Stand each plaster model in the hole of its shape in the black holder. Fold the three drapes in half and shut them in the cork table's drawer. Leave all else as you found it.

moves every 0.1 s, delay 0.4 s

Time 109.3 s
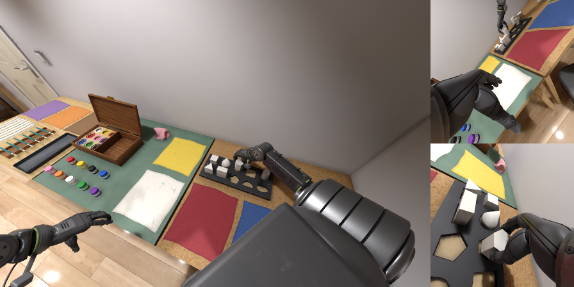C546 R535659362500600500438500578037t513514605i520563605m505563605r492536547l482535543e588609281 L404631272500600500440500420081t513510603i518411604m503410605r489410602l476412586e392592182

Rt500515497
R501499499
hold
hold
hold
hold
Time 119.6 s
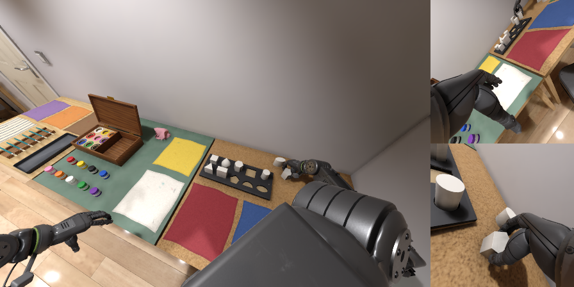C546 R600668353500600500480500598041t513508605i520561606m505561606r492534556l482533550e600602260 L404631272500600500440500420081t513510603i518411604m503410605r489410602l476412586e392592182

Rr500500498l500500498
Rm500493498r500500498
Rt500513499i499494499r500500498l500500498
Rr500500498
Rr500500498l500501498
R500496499t501514498i499493499r500500498
R500491499m500493498
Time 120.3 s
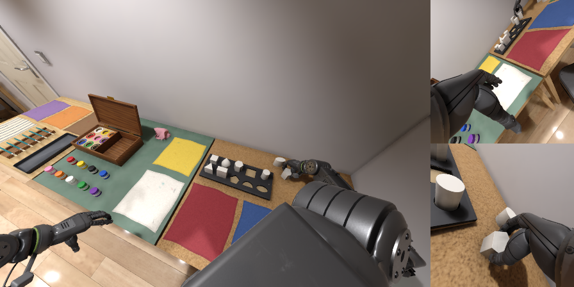C546 R600668353500600500480500598038t513510605i520561605m505560605r492534552l482533547e600602260 L404631272500600500440500420081t513510603i518411604m503410605r489410602l476412586e392592182

R499484497t501515498r499501498l500501499
R497477493500502500500
R492478483500505500500l500501499
R486485469500509500500t501516498i499492499m500492498r500501499e492506463
R480494458500511500500
R478498453501513501500i499492498r500501499
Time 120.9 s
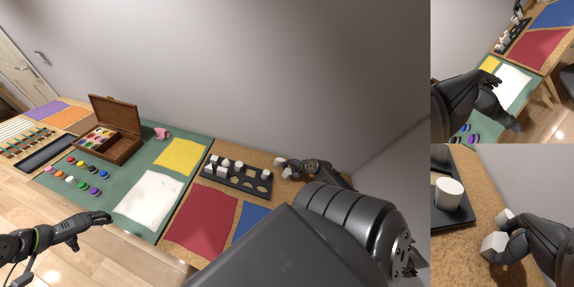C546 R600666352500600500480500598038t513510605i520561605m505560605r492534548l482534544e601601259 L404631272500600500440500420081t513510603i518411604m503410605r489410602l476412586e392592182

R476499453501514501500m500492497r500501500
R474499454500515501500
R468500461500514500500e465513459
R461500471499513500500e470511471
R455500486500511500500e478511488
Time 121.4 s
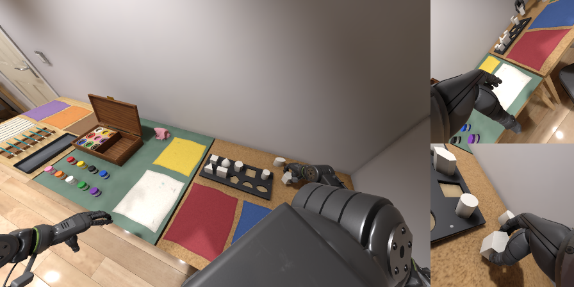C546 R594660340500600500492500600038t513510605i520561606m505560606r492536547l482535543e597603244 L404631272500600500440500420081t513510603i518411604m503410605r489410602l476412586e392592182

R451500501500509500500e487512505
R451500513500508501500e493514519
R451499519500507501500e493516528
R452499520500506501500e485520530
R452499520500506500500e483520532
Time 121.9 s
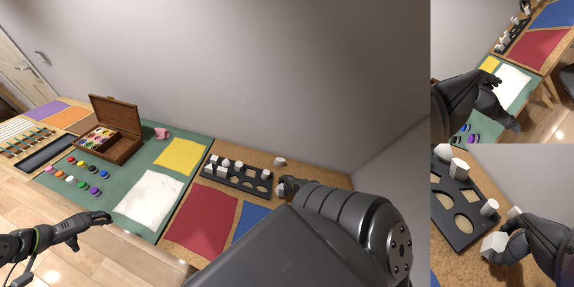C546 R580660325500600500513500599038t513510605i520560605m505559605r492536547l482535543e584609228 L404631273500600500440500420081t513510603i518411604m503410605r489410602l476412586e392592182

R452499520500506500500e481520534
R452499521500506500500e475520534
R452499521500505501500e472519534
R452499521500505501500e471516535
R453500520500506501500e472513535
